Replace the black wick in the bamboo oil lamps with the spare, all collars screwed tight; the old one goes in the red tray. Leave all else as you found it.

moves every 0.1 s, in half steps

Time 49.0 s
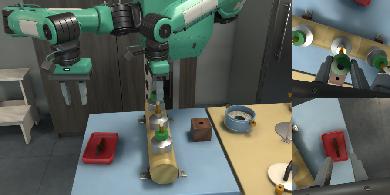C530 R447603425500600500400500509036e389559498 L507609442500600500482500598036e580533497

R503496503
hold
L501500503
L501510503
L503520503
R501498503 L503528503
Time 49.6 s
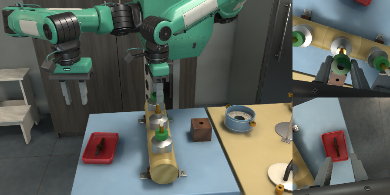C530 R447603426500600500400500509036e389559498 L507611442500600500482500598036e580534496

L503532503
L501534503
L501534503
L501530503
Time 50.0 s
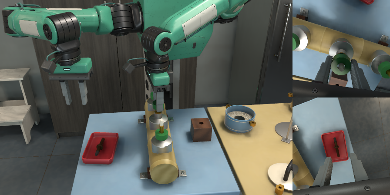C530 R447603426500600500400500509036e389559498 L507618442500600500482500598036e579537495

L501526503
L501520503
L503514503
hold
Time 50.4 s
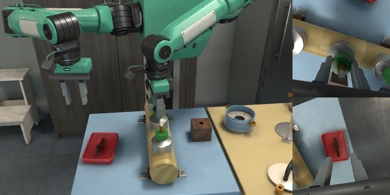C530 R447603426500600500400500509036e389559498 L507624442500600500482500598036e579540494

hold
L503500503500526500500
L503500503500556500500
L503500503500580500500
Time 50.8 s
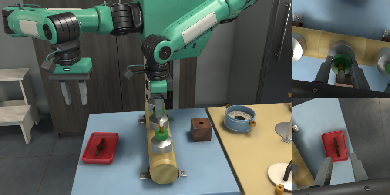C530 R447603426500600500400500509036e389559498 L507624442500600500502500600036e580541493

L503500503500596500500
L501500503500604500500
L501500503500606500500
L501500503500606500500
